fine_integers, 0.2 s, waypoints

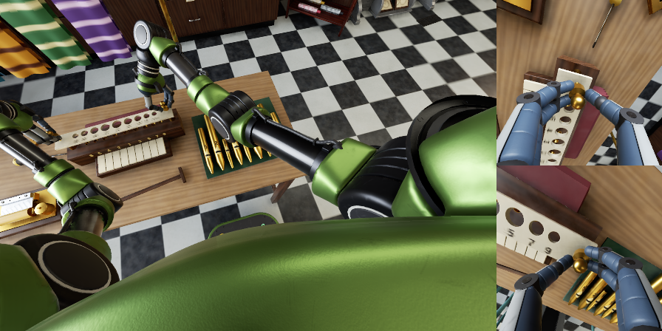R 642 165 158, 0 4 -100, 61 -79 -3, 15, tips 0 -17 144, 12 16 146, -12 16 146. L 621 561 160, 4 1 -100, 96 27 4, 15, tips 0 16 144, 12 -16 146, -12 -16 146. Base. Head -16 68. Camera 90 -13 751, 35 -10 -93, -28 -96 0
64205,16512,15829,-29391,-9915,-199,1547,0,-1663,14449,1152,1612,14596,-1151,1578,14616,62113,56092,15983,18771,24819,502,1498,0,1620,14430,1152,-1566,14618,-1152,-1611,14622,0,0,0,-2795,11896

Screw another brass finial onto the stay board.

64225,16527,15455,-29387,-9919,-205,78,0,-641,14073,1151,650,14279,-1152,737,14315,62096,56273,15788,18766,24798,560,8,0,625,14060,1152,-830,14295,-1152,-638,14251,-14,-13,-2,-2795,11896
